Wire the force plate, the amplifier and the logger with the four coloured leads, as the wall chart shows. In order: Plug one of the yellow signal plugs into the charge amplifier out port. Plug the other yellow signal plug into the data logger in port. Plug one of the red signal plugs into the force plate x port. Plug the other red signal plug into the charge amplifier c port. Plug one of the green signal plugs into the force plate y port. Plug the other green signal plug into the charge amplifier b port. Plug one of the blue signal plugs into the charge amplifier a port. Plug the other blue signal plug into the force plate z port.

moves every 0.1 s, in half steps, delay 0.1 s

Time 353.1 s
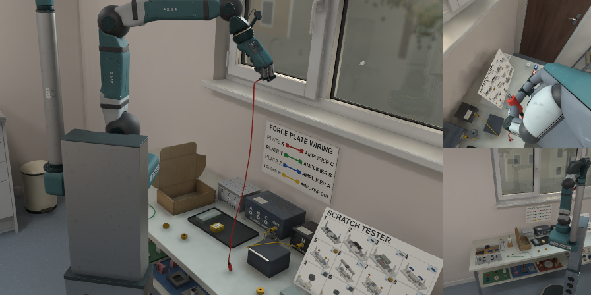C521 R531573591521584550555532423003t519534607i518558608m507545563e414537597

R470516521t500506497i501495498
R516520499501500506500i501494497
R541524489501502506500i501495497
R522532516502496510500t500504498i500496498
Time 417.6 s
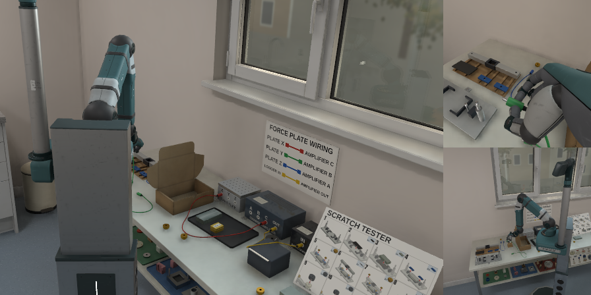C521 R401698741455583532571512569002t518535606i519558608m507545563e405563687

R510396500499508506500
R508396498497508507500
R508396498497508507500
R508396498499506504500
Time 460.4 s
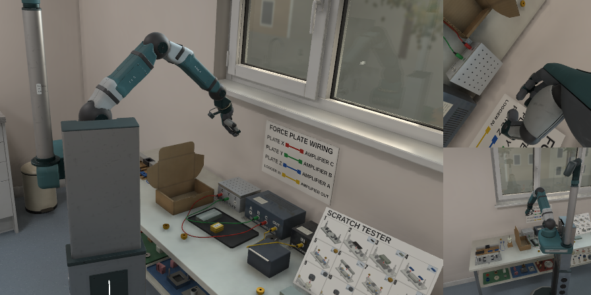C521 R522665723567571478478547586011t518528607i518565608m506544574e440562664

B500500567
B500500560
B500500550
R500500500 B500500539
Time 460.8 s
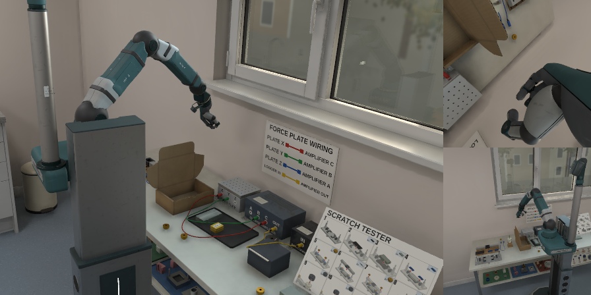C521 R499665744570571491463547580011t518528607i518565608m506544574e429562671

R502500500 B500500525
B500500511
R502500500 B505500502
B516500499
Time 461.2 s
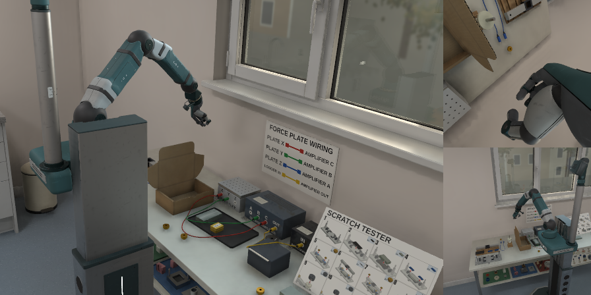C521 R493665748570571494459547578011t518528607i518565608m506544574e426562673

B529500499
B541500499
B551500500
B558500500
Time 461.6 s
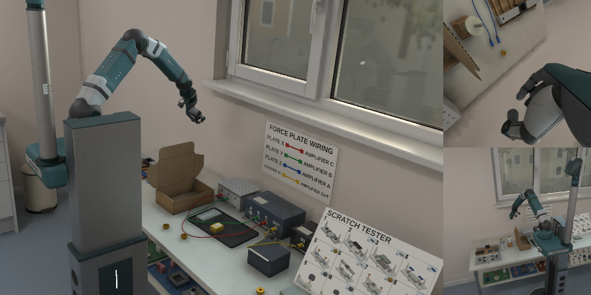C521 R482665762570571494459547578011t518528607i518565608m506544574e416562686

B560500500
B561500500
B559500500
B554500500
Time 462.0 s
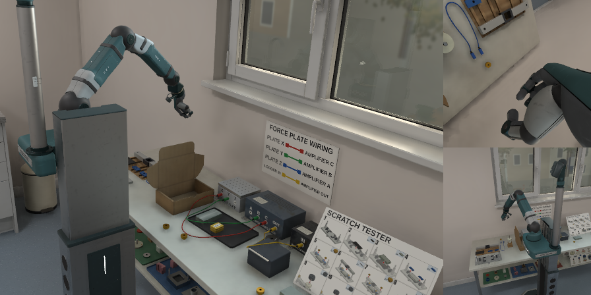C521 R466665783570571494459547578011t518528607i518565608m506544574e400562707

R502500498 B546500500
B536500500
B523500499
B510500499
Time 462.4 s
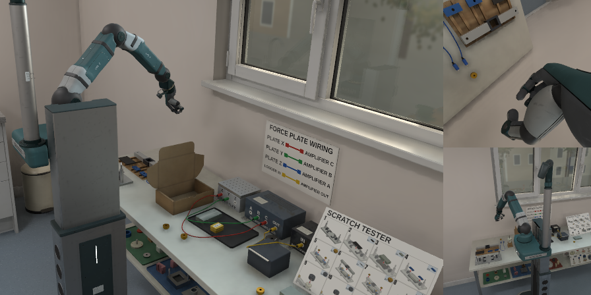C521 R457665796570571494459547578011t518528607i518565608m506544574e391562720

hold
hold
hold
hold
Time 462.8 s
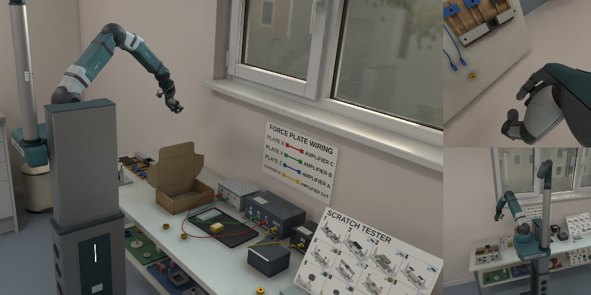C521 R457665796570571494459547578011t518528607i518565608m506544574e390562721

hold
hold
R500520500504504501500
R499544504509510502500
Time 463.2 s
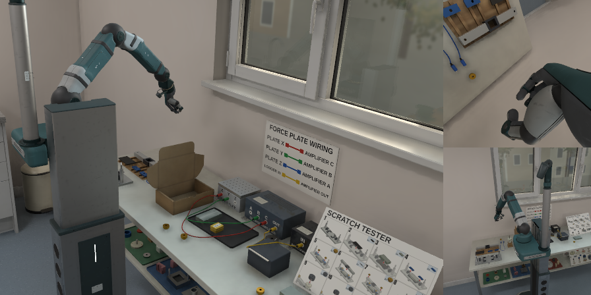C521 R457667796570571494460546579011t518528607i518565608m506544574e391563721

R501566506513514501500
R503582505515516503500
R501596506517520504500
R500600508519522504500
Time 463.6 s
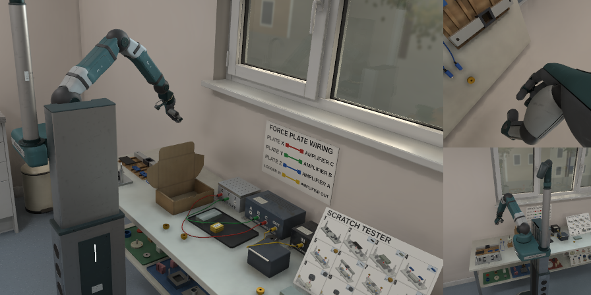C521 R457684797567574493470536588011t518528607i518565608m506544574e395572727

R500604508521522504500
R500604508522520506500
R499604506522520506500
R499604506522520506500
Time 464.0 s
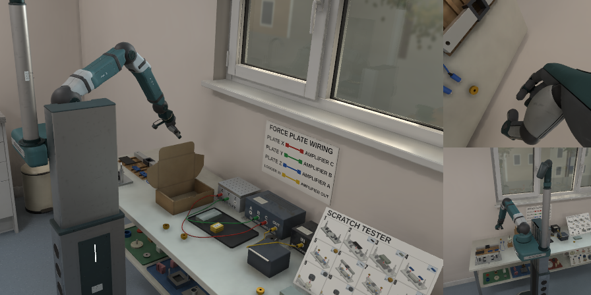C521 R458707799563578494484521596011t518528607i518565608m506544574e401587733

R497604507520518506500
R500600508517516504500
R499590506515512503500
R499582504513510503500
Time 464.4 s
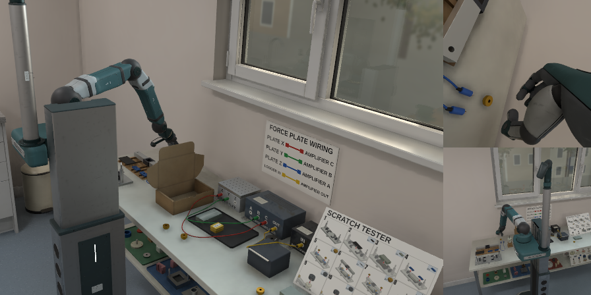C521 R458729800558581497495508600011t518528607i518565608m506544574e405606738

R498568502509506502500
R497556503506504501500
R497542503
R498530500
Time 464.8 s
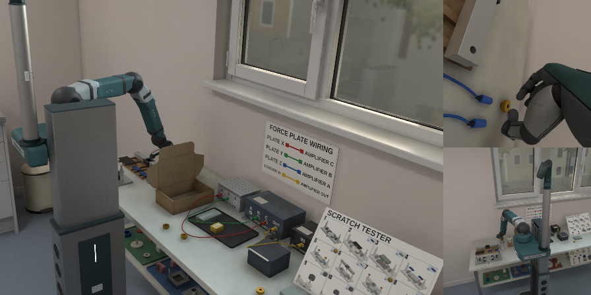C521 R458742800557582498499503600011t518528607i518565608m506544574e406618739

R500516500
hold
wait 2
R498500500
hold
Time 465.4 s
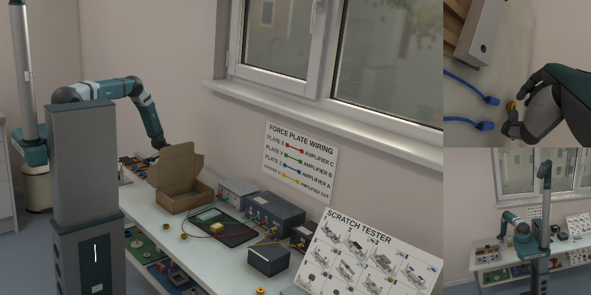C521 R457744800557582499499503600011t518528607i518565608m506544574e406620739

R498500500
R498500500
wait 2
R493514495
R486526491500498500500
R484532491
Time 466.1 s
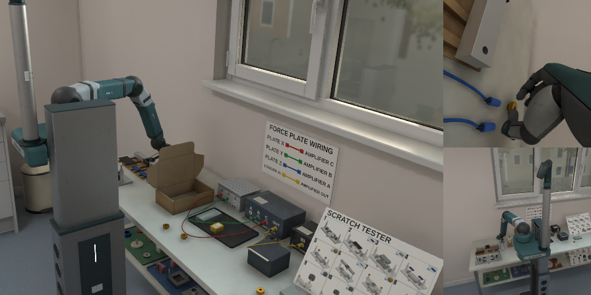C521 R456746800557582499499503600011t518528607i518565608m506544574e405622740

R488534490
R497530497
R505526503
R510520508
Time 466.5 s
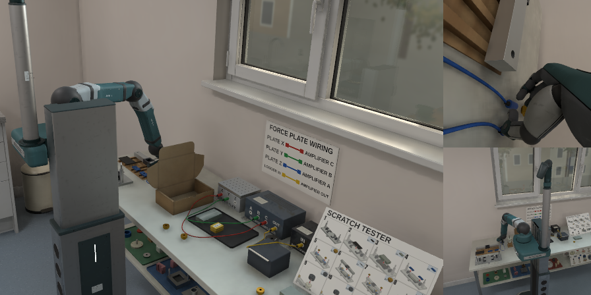C521 R455753799557582499498503600011t518528607i518565608m506544574e405629739

R509516506
R509510506500500500500
R507508505
R505508503i500501501
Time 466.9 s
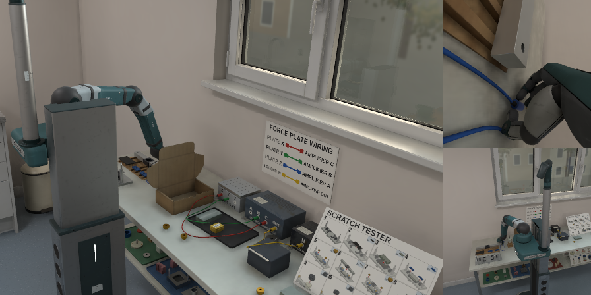C521 R457756800558582499498503600010t518529606i518565607m506544574e405632739

hold
Rt500499500i499502502
Ri499503502
hold
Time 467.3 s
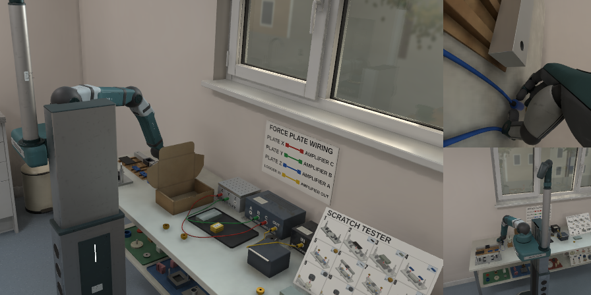C521 R457756801558582499498503600010t517528606i518564606m506544574e405633739

Rt500505501i500497502
hold
Ri500496501
Rt501503500i501496501
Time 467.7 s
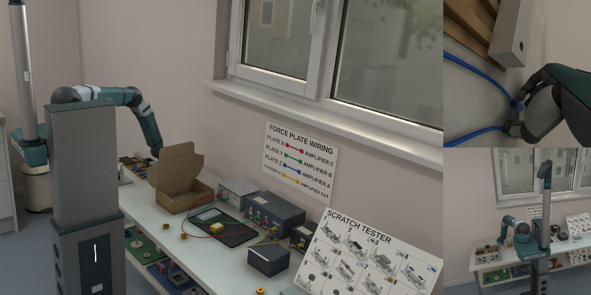C521 R457756801558582499498502600006t517532607i518561607m506543574e405633739

Rt501499499i500499500
Rt501502498i500497499m500500499
Rt501506496i501493497m500500497
Rt501508497i501492497
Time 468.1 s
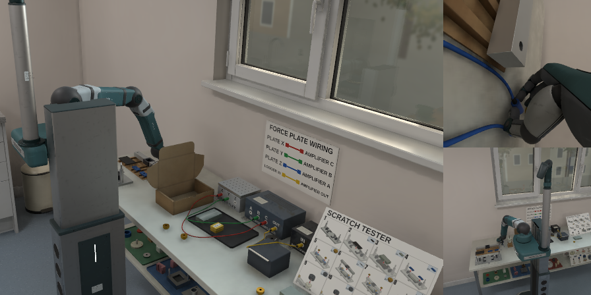C521 R457756801558582499498502600004t517533606i518560607m507544573e405633739

Rm500500497
Rm500500497
Rt501507497m500500497
Ri502492497m500500497
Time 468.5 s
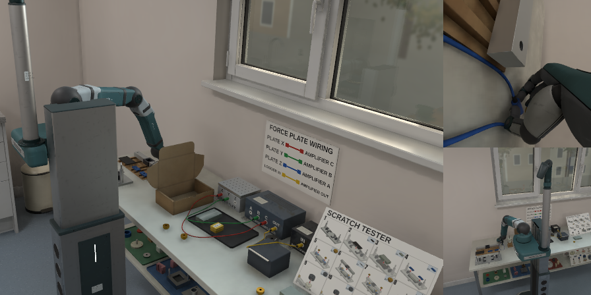C521 R457756801558582499498502600002t518534605i518559607m507544569e405633739

hold
Rm500500497
R499498496
R499486494t500507497m500500497
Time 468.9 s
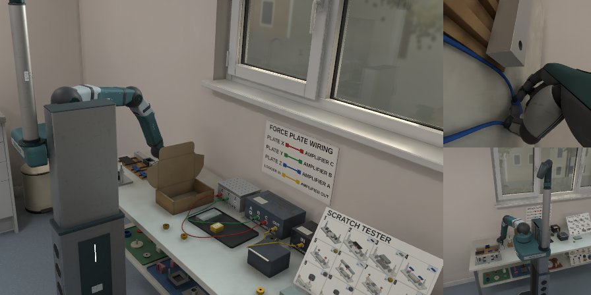C521 R457756801558582499499502600002t518535605i519559607m507544566e405632739

R502466498500500500500t500506497m500501498
R502450500t500503499i500495498m500501498
R500436498t500502499i500496498m500501499
R500426500
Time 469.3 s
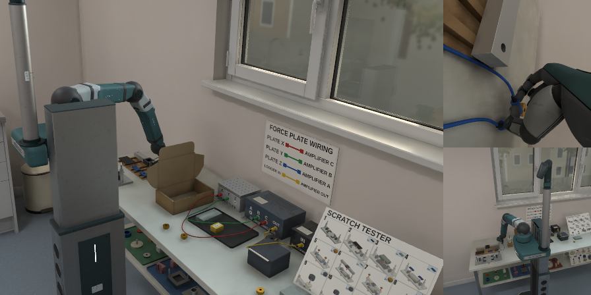C521 R457748800558582499499502600002t518534606i519559608m507545563e405621739

R502414500t500504499
R502404500t500505498i500495497
R503398495496500501500i500494497
R507396492494498499500t500506497i501493496
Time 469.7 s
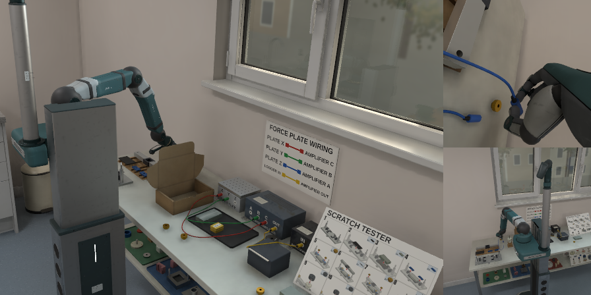C521 R457728801558582499498503600003t518534606i518559608m507545563e404602738

R512396489489496498500t500507497i501492496
R516396486485494499500i502492496
R517398482483492497500t501508496i502491495
R518400480483490497500
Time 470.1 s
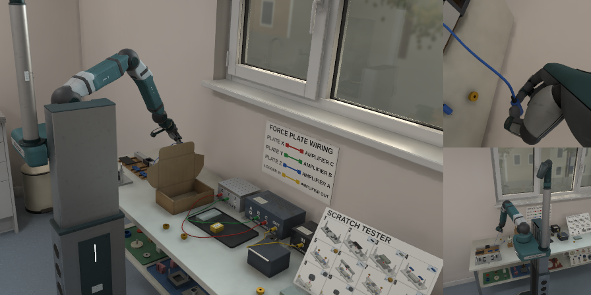C521 R459705798559581495494511599002t518534606i519559608m507545563e401583731

R518398480483492497500
R519398482484492499500
R515400485486494501500
R512404487490494500500
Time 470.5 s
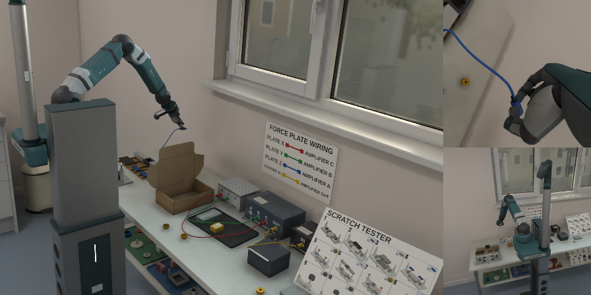C521 R463683794561579489488522597002t518534606i519558608m507545563e397569723

R510414492494496499500
R509424494496498501500t500508497i501492496
R505432495496498501500t500507497i501493496
R501434496t499504498i500495498
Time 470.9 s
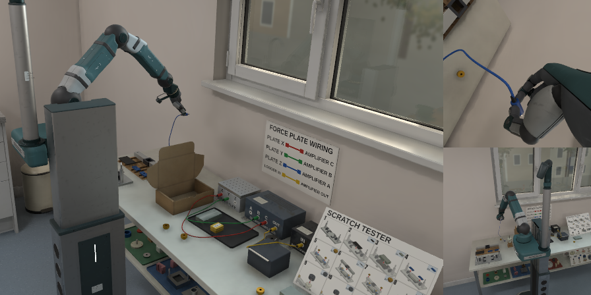C521 R464664792561578488485527595002t518534606i519558608m507545563e392561717

R499430494i501496498
R496424493
R492418490t500503499
R489414488
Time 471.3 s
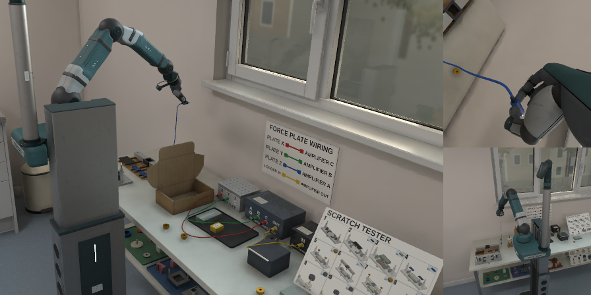C521 R463648791561578487485527595002t517534606i519559608m507545563e387554711

R486414484
R483414479
R480416476t500504498i500495497
R475416471t501505498i501494497
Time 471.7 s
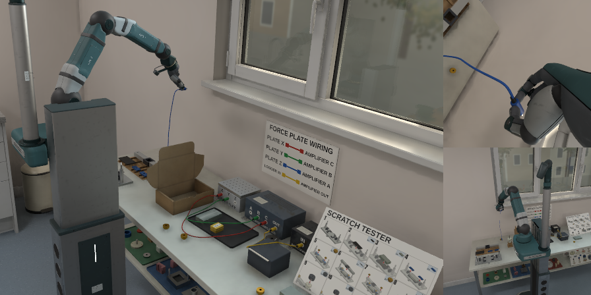C521 R460629787562578488485527595003t517534606i519558608m507545563e380547703

R471416467t501506498
R468418464t501507497i502493496
R467420460i501492496
R467422460t500508496i501491495
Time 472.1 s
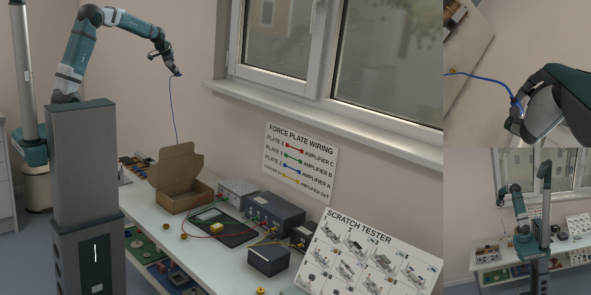C521 R453611780562578488485527595002t518534606i519558608m507545563e371541692

R468422464
R469422468
R473424469
R478430472498500500500
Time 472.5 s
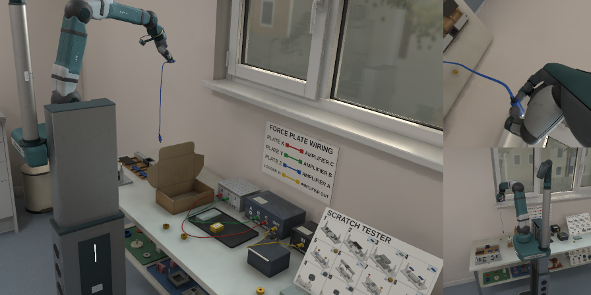C521 R446594772561578488484527595002t517534606i518558608m507545563e363538683

R480440476
R484450481
R486460484500500500500t500506497i501493496
R489470488t500503499i501496498
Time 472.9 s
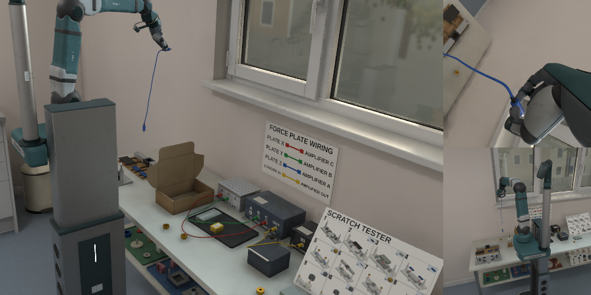C521 R441581767561578488484527595002t517534606i518558608m507545563e360537679

R494482493
hold
hold
hold
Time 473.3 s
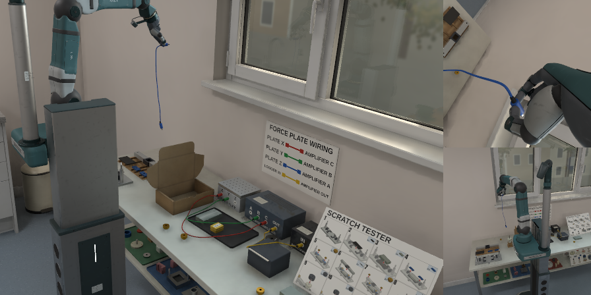C521 R440578766561578488484527595002t517534606i519558608m507545563e359537678

hold
R500500498
R502500498
R502500500
